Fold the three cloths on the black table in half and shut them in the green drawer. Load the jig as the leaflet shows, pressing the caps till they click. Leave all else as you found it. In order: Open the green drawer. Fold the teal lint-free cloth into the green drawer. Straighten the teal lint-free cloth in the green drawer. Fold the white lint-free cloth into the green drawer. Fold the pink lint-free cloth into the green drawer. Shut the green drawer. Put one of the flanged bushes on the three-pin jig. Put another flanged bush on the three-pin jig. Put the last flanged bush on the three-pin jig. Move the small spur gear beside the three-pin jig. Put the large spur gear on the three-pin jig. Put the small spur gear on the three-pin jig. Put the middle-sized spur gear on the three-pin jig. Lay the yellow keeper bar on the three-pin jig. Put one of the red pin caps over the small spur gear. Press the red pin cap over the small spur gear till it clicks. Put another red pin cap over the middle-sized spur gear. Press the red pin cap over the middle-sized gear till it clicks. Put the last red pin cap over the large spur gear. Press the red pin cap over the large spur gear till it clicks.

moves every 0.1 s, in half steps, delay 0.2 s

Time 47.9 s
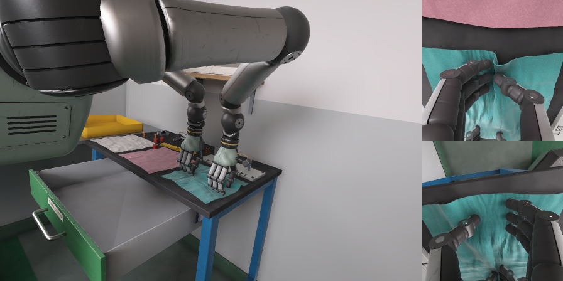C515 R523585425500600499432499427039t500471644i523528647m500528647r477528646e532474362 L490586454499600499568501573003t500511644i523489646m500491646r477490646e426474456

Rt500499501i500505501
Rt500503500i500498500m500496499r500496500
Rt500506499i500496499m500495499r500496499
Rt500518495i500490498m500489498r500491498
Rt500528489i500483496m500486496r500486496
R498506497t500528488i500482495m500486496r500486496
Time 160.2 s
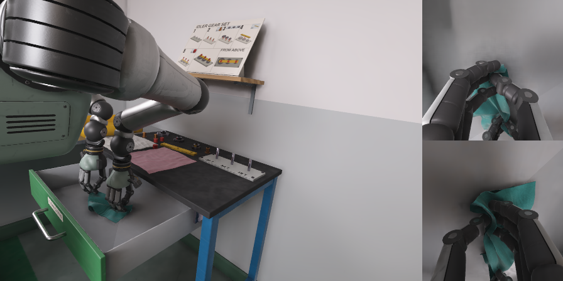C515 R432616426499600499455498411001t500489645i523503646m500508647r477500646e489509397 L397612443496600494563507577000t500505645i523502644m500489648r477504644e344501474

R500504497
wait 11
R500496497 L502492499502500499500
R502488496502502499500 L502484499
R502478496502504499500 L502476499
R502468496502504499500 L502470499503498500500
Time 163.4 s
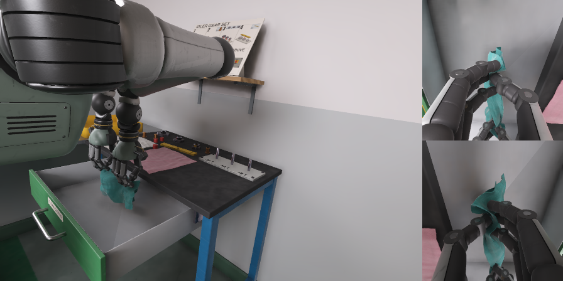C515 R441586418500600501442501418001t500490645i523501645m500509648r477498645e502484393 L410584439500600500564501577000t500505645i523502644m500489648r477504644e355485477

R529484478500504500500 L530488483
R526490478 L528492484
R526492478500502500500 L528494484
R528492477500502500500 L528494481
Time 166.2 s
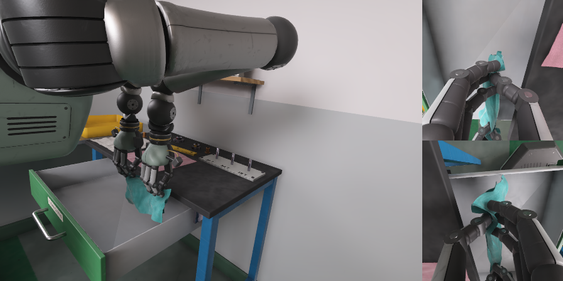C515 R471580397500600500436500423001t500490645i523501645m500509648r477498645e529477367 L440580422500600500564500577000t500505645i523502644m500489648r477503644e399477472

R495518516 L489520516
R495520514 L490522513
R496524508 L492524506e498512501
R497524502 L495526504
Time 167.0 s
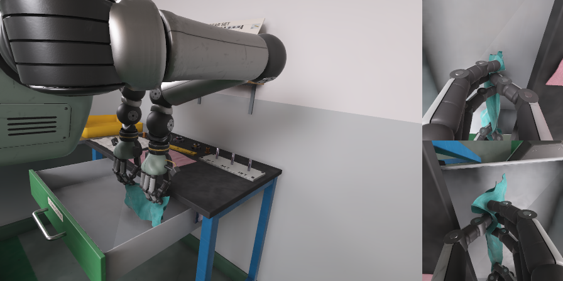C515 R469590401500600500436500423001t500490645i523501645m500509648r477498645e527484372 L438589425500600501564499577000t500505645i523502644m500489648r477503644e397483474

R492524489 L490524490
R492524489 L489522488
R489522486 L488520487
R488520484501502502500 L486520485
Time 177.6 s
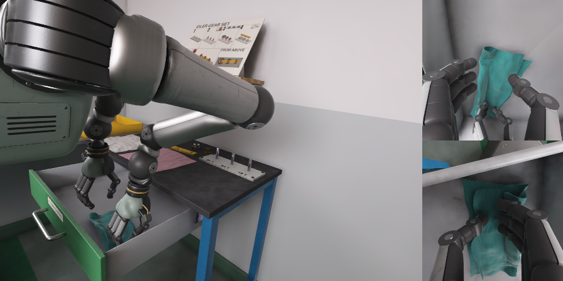C515 R454615382487598488428482433013t500484645i523514647m500515647r477514647e525510372 L422598407500600501564500577050t500534645i523467647m500467646r477467647e408496470

R499502498
R499502498
R499502498
hold
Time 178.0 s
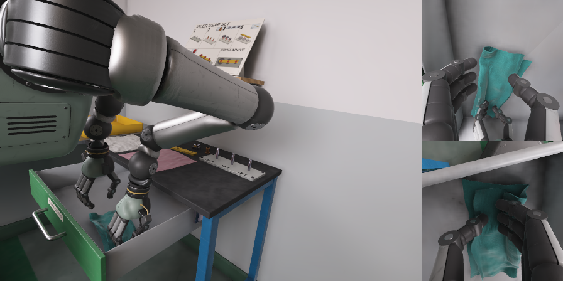C515 R454616382487598488428482433013t500484645i523514647m500515647r477514647e525510372 L422598407500600501564500577050t500534645i523467647m500467646r477467647e408496470

hold
Rt500499501
hold
Rt500498501
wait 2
R499502498502500499500t500495501i500503500m500502500r500502500
R500502500504500495500t500494501
R503502500505500494500t500493501i500503500m500503500r500503500
R503500500504500495500t500491501i500504500m500503500r500504500
R503500500504500495500i500503500r500503500
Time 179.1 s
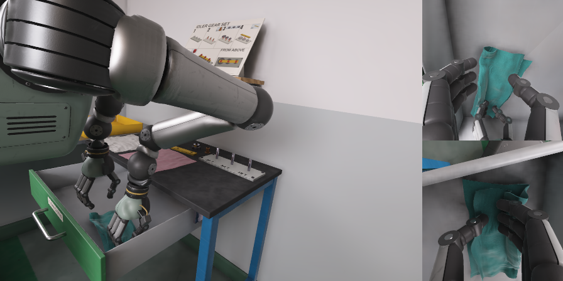C515 R454616382489599490427485433014t500484644i523516647m500516647r477515647e525510373 L422598407500600501564500577050t500534645i523467647m500467646r477467647e408496470

R504502502505500496500t500490501i500504500m500504500r500505500
R504502502503500498500r500503500
R504502502502500496500t500490501i500505500m500505500r500505500
R501502502502500496500i500503500r500503500
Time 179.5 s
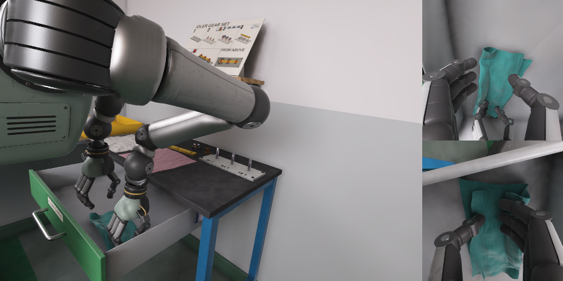C515 R455616383492599493427489433023t500478645i523519647m500519647r477519647e524510374 L422598407500600501564500577050t500534645i523467647m500467646r477467647e408496470

R501502502503500498500t500489500i500507500m500507500r500505500
R504502502t500492500i500505500m500505500r500503500
R504502502502500499500t500490500i500507500m500505500r500505500
R504500502502502499500i500504500
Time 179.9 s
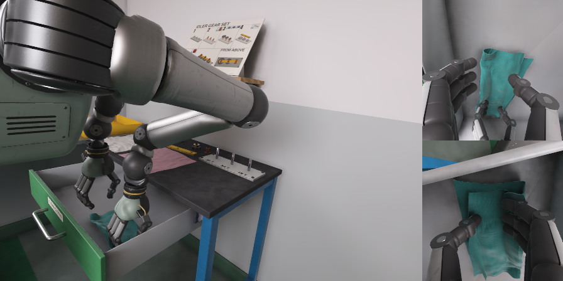C515 R455616383494600495427492433034t500472645i523523646m500524647r477524647e523510375 L422598407500600501564500577050t500534645i523467647m500467646r477467647e407496470

R503500500502502499500t500491501i500505500m500504500r500505500
R501502502502500499500t500492501i500504500m500505500r500505500
R501502502t500493500i500504500m500505500r500505500
R504502502500500497500t500493500i500504500m500505500r500505500
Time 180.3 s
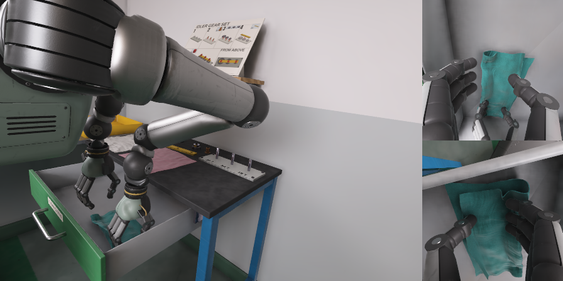C515 R456616384495600496426494433046t500464645i523529647m500528647r477528647e523510374 L422598407500600501564500577050t500534645i523467647m500467646r477467647e407496470

R504502502t500493500i500504500m500504500r500505500
R501500502502500499500t500493500i500505500m500506500r500505500
R501500502i500505500m500506500r500505500
R504502502t500494500i500506500m500506500r500505500
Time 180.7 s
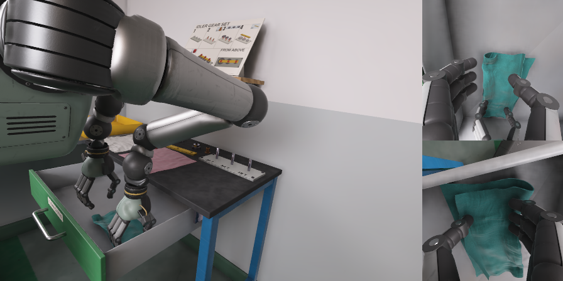C515 R457616385497600497426495433057t500459645i523533646m500533647r477534647e523509375 L422598407500600501564500577050t500534645i523467647m500467646r477467647e408496470

Rt500494500i500507500m500507500r500504500
R503500500502500499500t500493500i500508500m500507500r500505500
R504502502t500493500i500509500
Rt500495500i500506500m500502500
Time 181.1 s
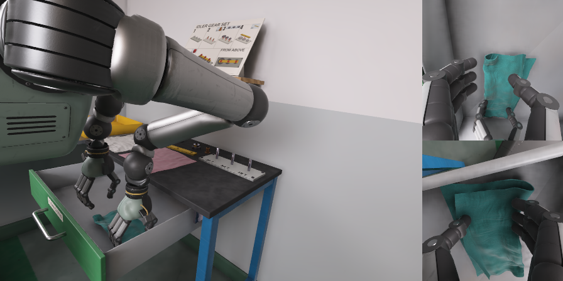C515 R457616385497600497426496433067t500455645i523538646m500539647r477539647e523509375 L422598407500600501564500577050t500534645i523467647m500467646r477467647e408496470

R500500500t500497500i500501500
Rt500504500i500496500m500498500r500498500
Rt500512500i500493500m500495500r500495500
Rt500517500i500491500m500492500r500492500
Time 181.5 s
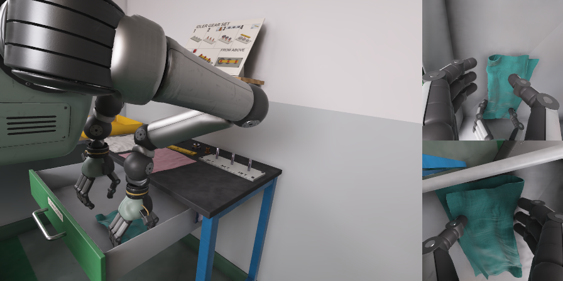C515 R458617386498600498426497433076t500450645i523546646m500543647r477542647e523509375 L422598407500600501564500577050t500534645i523467647m500467646r477467647e408496470

Rt500515499r500493499
Ri500494499m500494499r500494499
Ri500494500m500494500r500494500
Rt500503500r500495500
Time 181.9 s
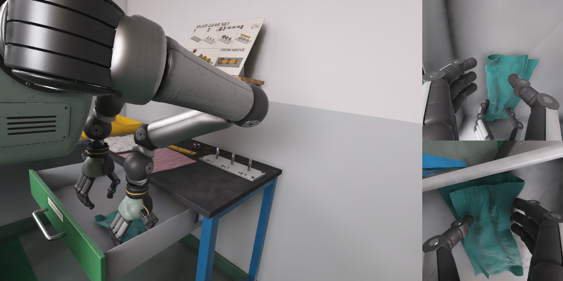C515 R458616386498600498426497433058t500462645i523538646m500537647r477536647e523509375 L422598407500600501564500577050t500534645i523467647m500467646r477467647e408496470

Rt500501500
Rt500500501i500498500m500498500r500497500
Ri500498500m500498500
hold
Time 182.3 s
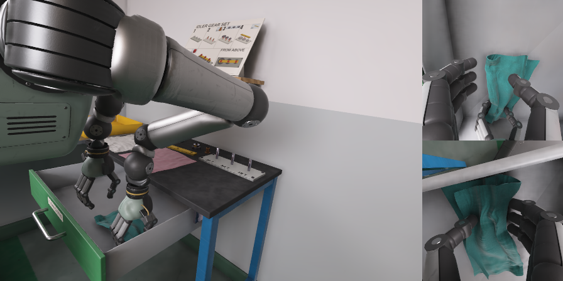C515 R458617386498600498426497433048t500467644i523532646m500532646r477530646e523509375 L422598407500600501564500577050t500534645i523467647m500467646r477467647e408496470

hold
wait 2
R496498495
R492496493
R489490488
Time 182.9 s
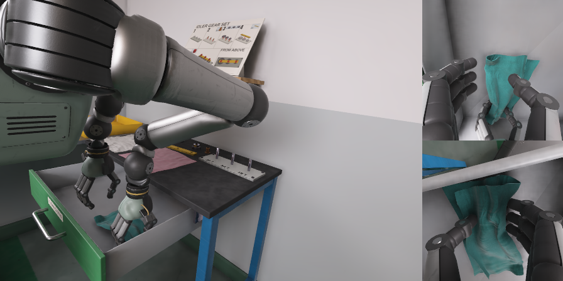C515 R458616386498600498426497433046t500467644i523530646m500530646r477529646e523509375 L422598407500600501564500577050t500534645i523467647m500467646r477467647e408496470

R488482487
R489476488
R488472491
R492468493t500499500i500502500m500503500r500504500
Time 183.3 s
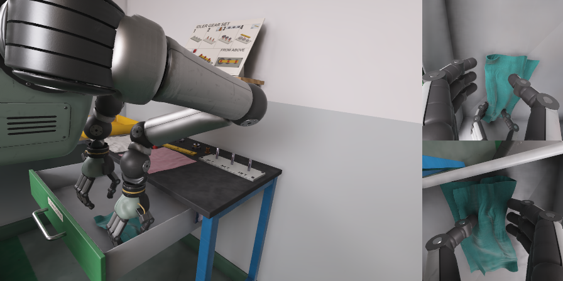C515 R456614384498600498426497433046t500466645i523530646m500530646r477529646e522509376 L422598407500600501564500577050t500534645i523467647m500467646r477467647e408496470

R495468494500496500500t500496500i500506500m500506500r500508500
R498468497502494499500t500492500i500509500m500509500r500511500
R500470497500490497500t500490500i500511500m500511500r500512500
R500468500500488497500
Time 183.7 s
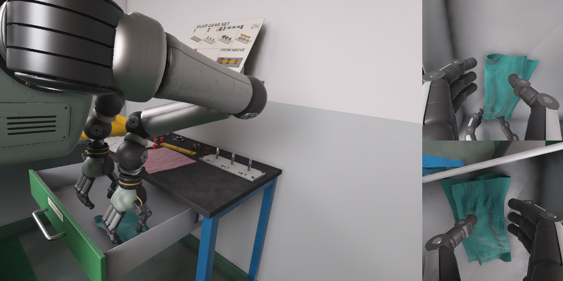C515 R454608382497600498427497432049t500466645i523532646m500532646r477531646e522505377 L422598407500600501564500577050t500534645i523467647m500467646r477467647e408496470

R501468502502490499500
R503472500502490499500
R503476500502490499500
R501480502502492499500
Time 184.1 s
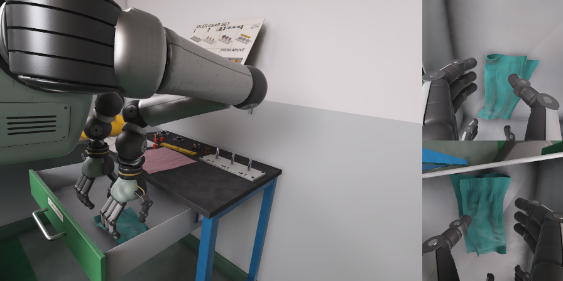C515 R455600383499600499433499426068t500457645i523542646m500542646r477543646e521499378 L422598407500600501564500577050t500534645i523467647m500467646r477467647e408496470

R501486502
hold
hold
hold
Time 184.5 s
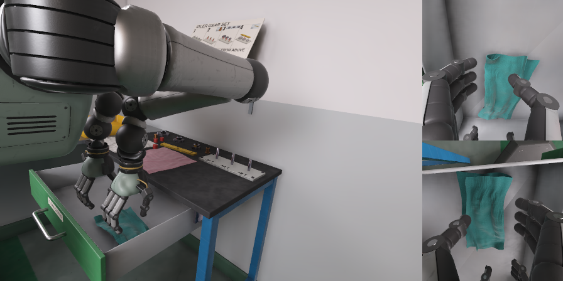C515 R455597383500600500436500423069t500456645i523543646m500543646r477543646e521496379 L422598407500600501564500577050t500534645i523467647m500467646r477467647e408496470

R504488502t500504500i500496500m500496500r500496500 L505486504t500503500i500497500m500498501r500497500
R509476508t500505500i500495500m500495500r500495500 L510472510500502500500
R516460518t500505500i500495500m500495500r500495500e512460486 L514456519m500498500
R520450527500502500500t500505500i500495500m500495500r500495500e510430487 L520442530500502500500e467432510
R522442533i500498500m500498500r500498500e504416485 L524432539500504500500e454426512
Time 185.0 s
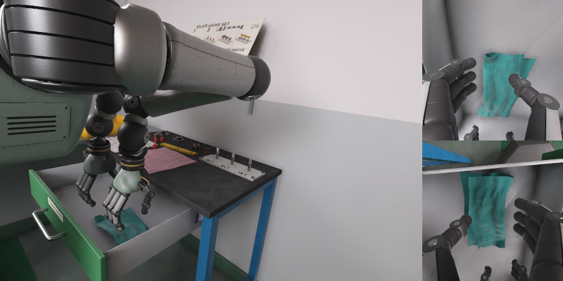C515 R456594384500600500436500423065t500458645i523540646m500540646r477541646e522493378 L423595408500600500564500577053t500536645i523466647m500465647r477466647e406493471

R523438538500502500500t500501500e504428479 L527428542
R523436545t500502500i500499500m500499500r500499500 L527430550500502500500
R525438546500504500500t500507499i500496500m500496500r500496500 L528432554500504500500
R523440548500506500500t500501500i500499500m500499500r500499500 L526432558501506502500e446436498
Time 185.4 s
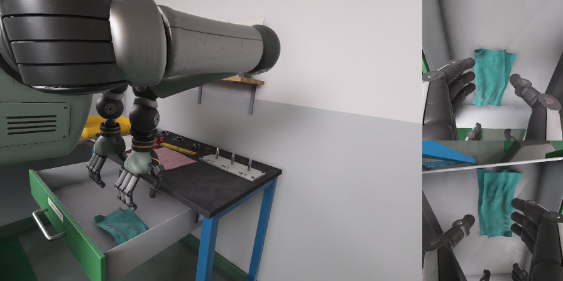C515 R461582392500600500435500424057t500462645i523537646m500537646r477537646e524478374 L428581416500600500566500575055t500537645i523465647m500465646r477465647e397478473

R518438551502506499500r500499500 L524432562501506502500e450430490
R515440554500506497500e485446494 L521436564500508500500e448446491
R514442559499508498500e475438496 L521442569500508500500e451466494
R514448562500508500500e476454501 L522456573500508500500e465482496
